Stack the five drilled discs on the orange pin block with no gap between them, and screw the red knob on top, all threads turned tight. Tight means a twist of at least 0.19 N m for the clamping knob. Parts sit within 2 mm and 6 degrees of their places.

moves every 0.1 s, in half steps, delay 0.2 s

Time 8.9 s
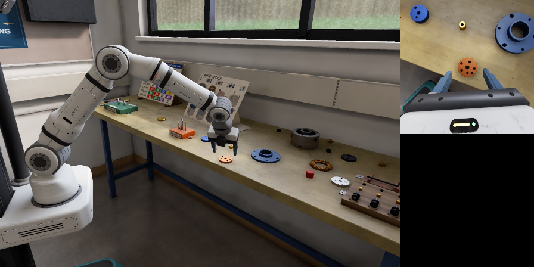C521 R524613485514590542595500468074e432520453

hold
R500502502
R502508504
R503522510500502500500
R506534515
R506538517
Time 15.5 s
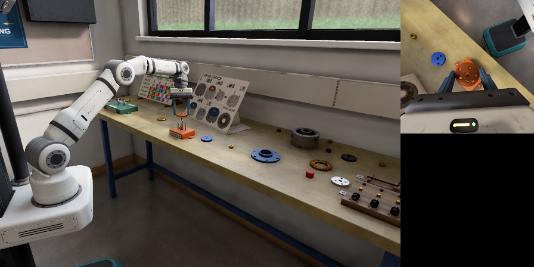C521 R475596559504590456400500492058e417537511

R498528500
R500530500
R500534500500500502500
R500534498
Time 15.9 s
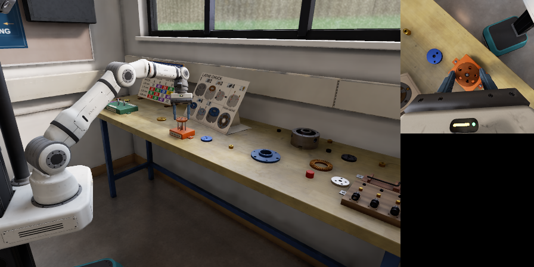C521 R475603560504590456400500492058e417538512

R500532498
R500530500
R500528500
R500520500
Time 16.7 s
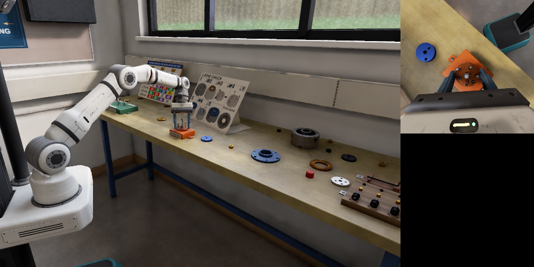C521 R475615560503590456400499492058e418541513

hold
R500500500
hold
hold
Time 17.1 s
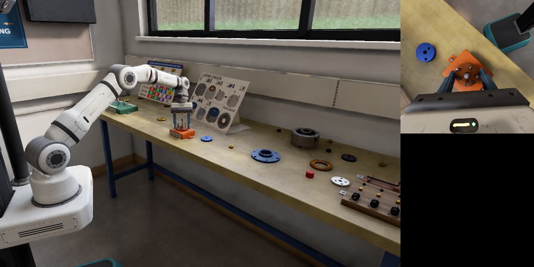C521 R475615560503590456400500492058e418541513

R500502500500500500516
hold
hold
R500502500502500500500
hold
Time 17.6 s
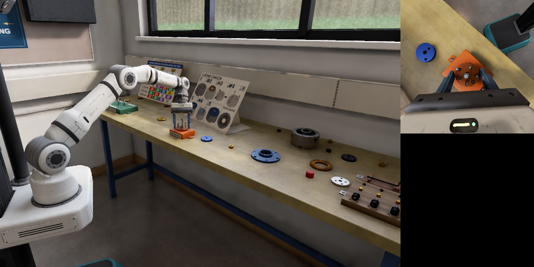C521 R475615560503590456400500492066e418541514

R500498498
R500496500
R500494500
R498480504
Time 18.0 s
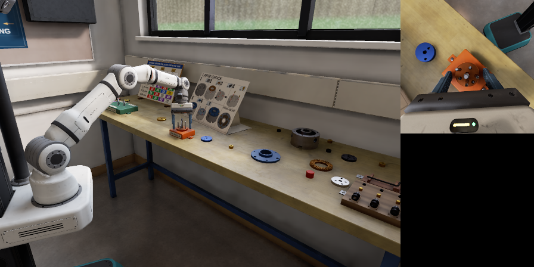C521 R475615560503590456400500492074e418541513

R497462510
R498436518500496500500
R498416522500488500500
R506414519500472500500
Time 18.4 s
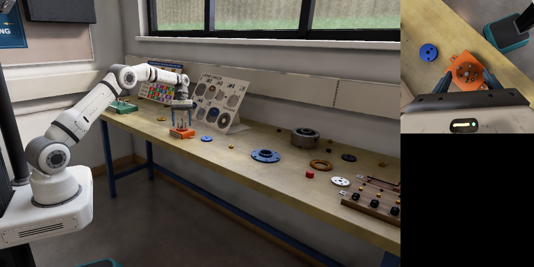C521 R474610561503590456400500492074e418541513

R517432510498452500500
R528456501498440500500
R538472494498436498500
R543482489500436498500
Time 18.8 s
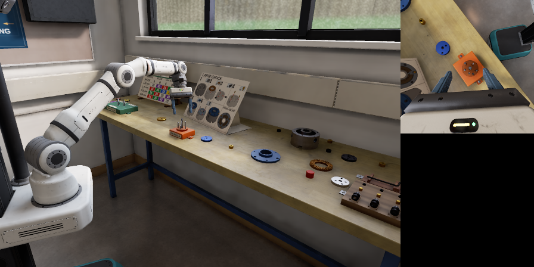C521 R477595565513590458405499469074e416539514

R547488487498436498500
R547490487498436498500
R547492487500436498500
R545492487500436498500
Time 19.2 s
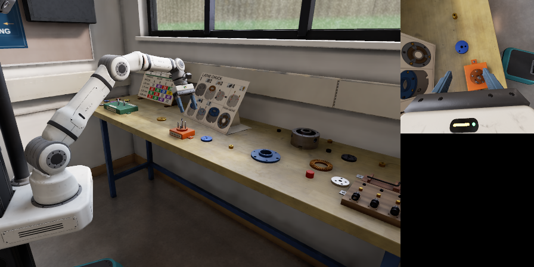C521 R486591563531589467428499431074e413531508

R547494485500436498500
R547494487500436498500
R545496487500436500500
R545496485500434498500
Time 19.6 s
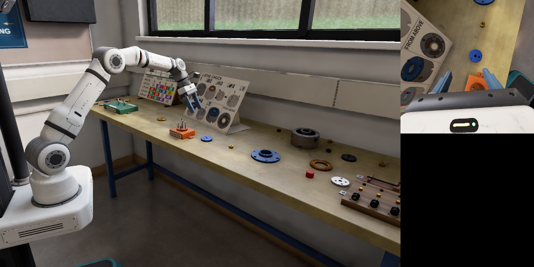C521 R495590560543589484465500406074e411523500

R547496485500434498500
R547496485500436498500
R547496487500436500500
R545498487500436498500
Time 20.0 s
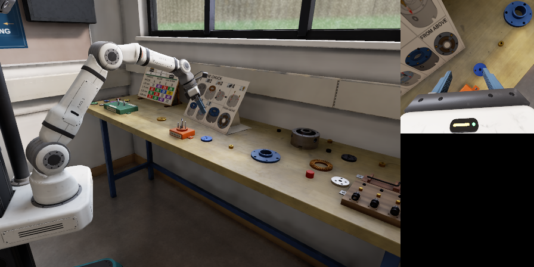C521 R504589557547588505510500401074e412518491

R545496487500438498500
R543496487500440498500
R543498489502442500500
R541500488502452500500
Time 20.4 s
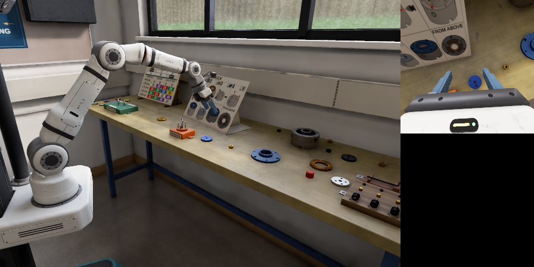C521 R513589555541588524551500414074e416518485

R539498488500464498500
R531498491500476498500
R521498494
R510500497
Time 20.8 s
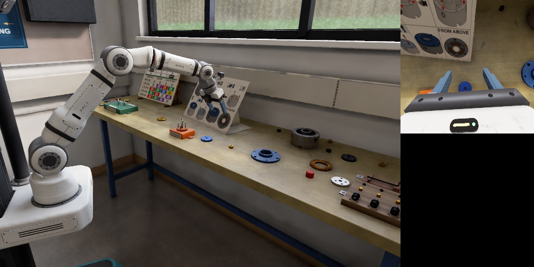C521 R522588553532588536574500433074e424522483

hold
R500498500
hold
hold
B500500499
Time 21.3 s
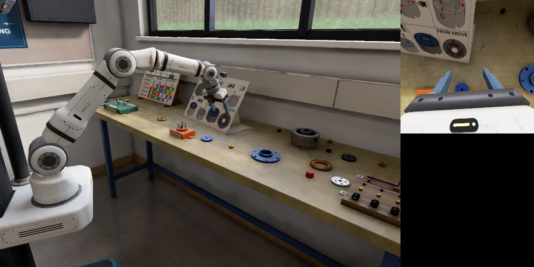C521 R524588552531587537576500435074e427524482

B500500491
B500500475
R502500496 B500500454
B500499434
R504500496 B499499419
R502500496 B499498409
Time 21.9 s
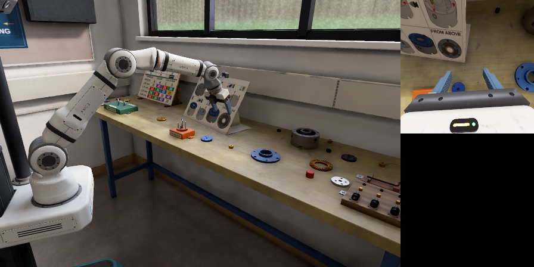C521 R527588546533587536574500433074e428523480

B500495407
B500493412
B501492423
B501490441
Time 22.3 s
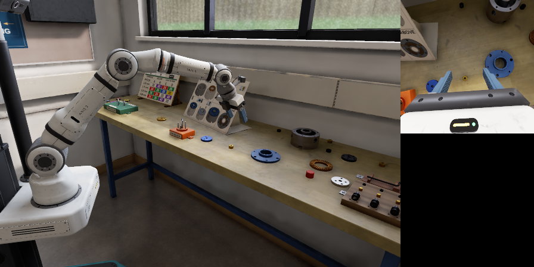C521 R542588516538587530561500421074e433523468

R500498502
R500500504 B503486480
R499500506 B508485490
R500500504 B515485496
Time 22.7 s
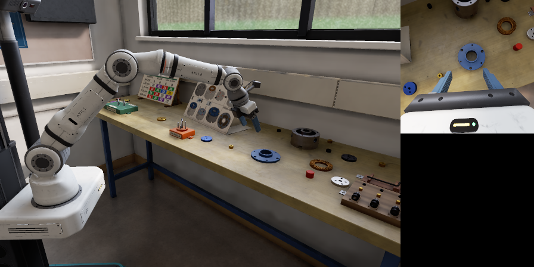C521 R551588492542587525550500414074e436523459

B522485505
B528486513
R500500500 B533486516
B537486517
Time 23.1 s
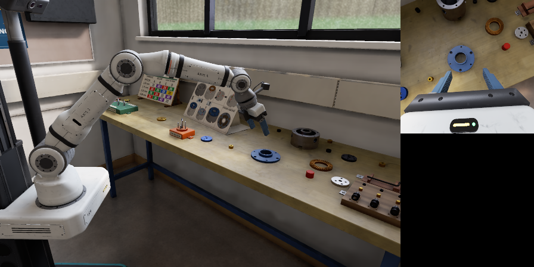C521 R558588483543587523546500411074e442524456

B542487518
B546487518
B549488518
B551489518
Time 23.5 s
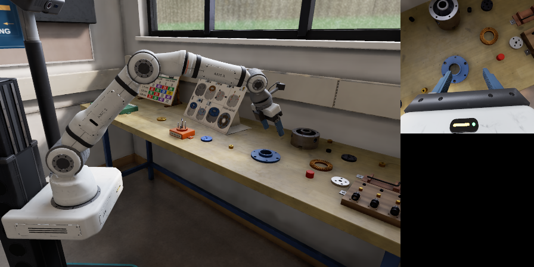C521 R573588482543587522546500411074e457523455

B553489518
B554490518
B553490518
B552491518
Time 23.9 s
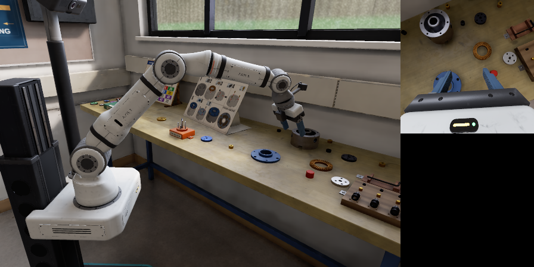C521 R593588482543587522546500411074e477523455

B550492518
B547492518
B544493518
B540493518
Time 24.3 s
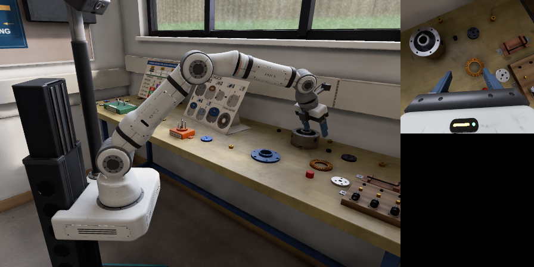C521 R614588481543587522545500411074e497523454

B535493518
B529494519
B523494519
R498498502 B517494519
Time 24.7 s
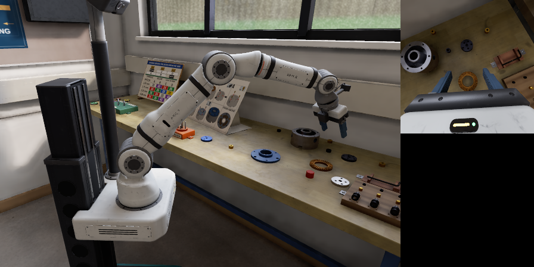C521 R630589480543587522545500411074e513523453

B510494519
hold
R496496500
hold
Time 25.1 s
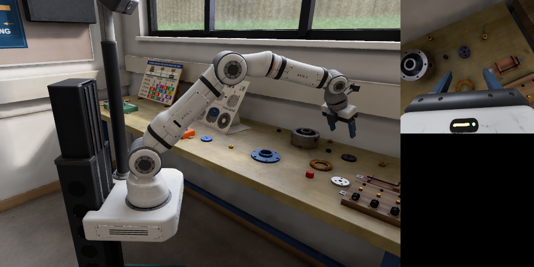C521 R637589481543587522546500411074e520524454

hold
hold
hold
hold
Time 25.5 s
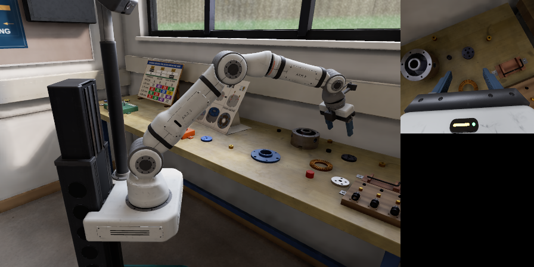C521 R636589484543587523547500412074e520524455

R502502500 B500500500
R504506502
R515518506
R525532511
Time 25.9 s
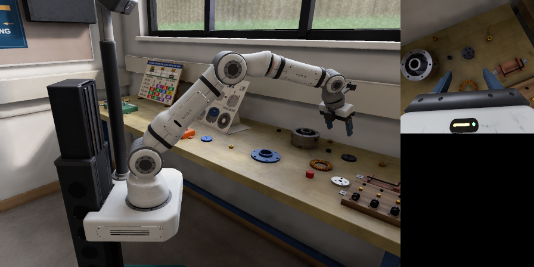C521 R636589484543587523548500412074e520524455

R542552518500498500500
R555566522500496500500
R561576524
R557574524500498500500
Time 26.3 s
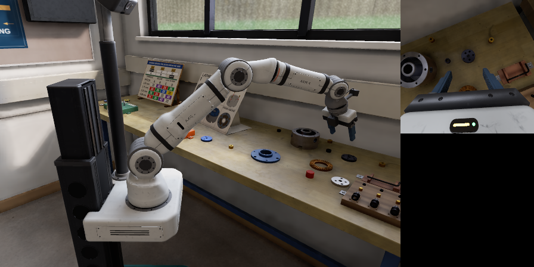C521 R642596487543587523548500412074e526529456

R542562518500498500500
R527548511
R513528505
R504514502
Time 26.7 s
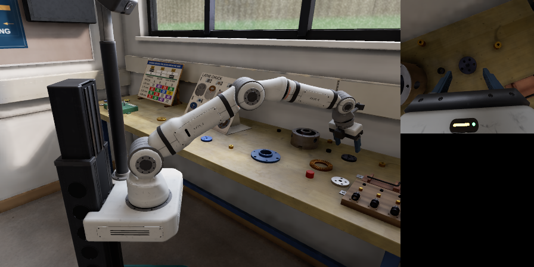C521 R653610491541588524550500413074e537545459

hold
hold
hold
hold
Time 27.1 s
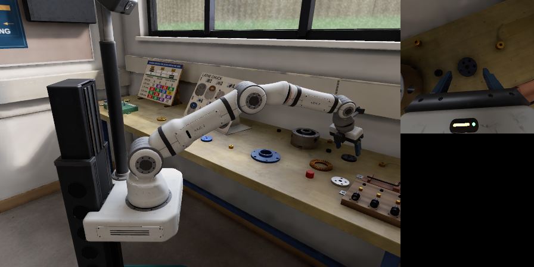C521 R654613492541588524550500413074e539549460

hold
R502502502
R504508504
R511520507
R517532510
R519536510
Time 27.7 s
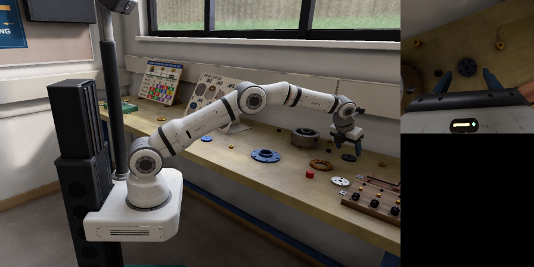C521 R654614492542588524550500413074e539549460

R517534508
R511522505
R506514503
hold
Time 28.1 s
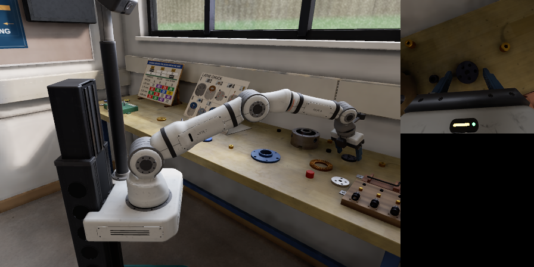C521 R658620494541588524550500413074e543557461

hold
hold
hold
hold
R500500500500500500474
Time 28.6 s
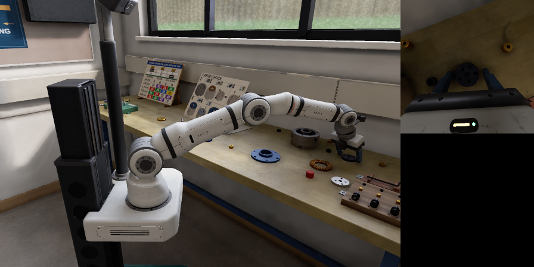C521 R659622494542588524550500413074e544559461

hold
hold
hold
R498498500
hold
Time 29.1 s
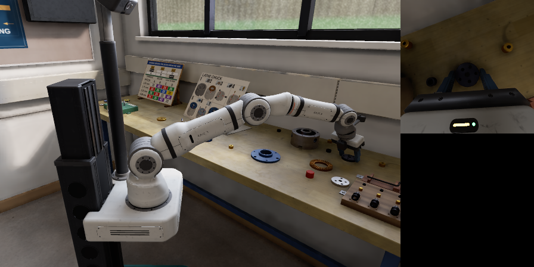C521 R659622494542588524550500413058e544559461

R498496500
R500492500
R500478500
R498458500
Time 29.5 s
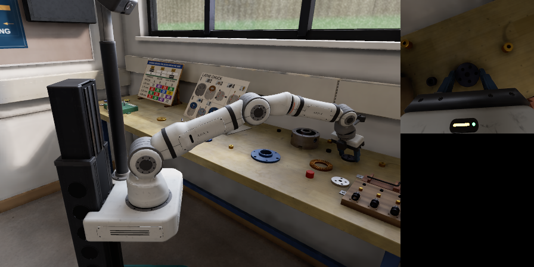C521 R658622494541588524550500413058e544559461

R483436506500498498500
R460422516
R431420528500496498500
R407430536500494500500
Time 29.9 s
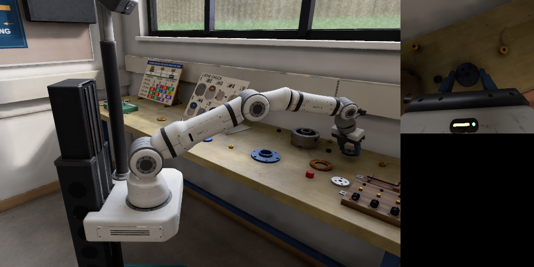C521 R657614495542588524551500414058e542556461

R390444542500492502500
R380452545500492502500
R373458550500492500500
R369464550500490500500
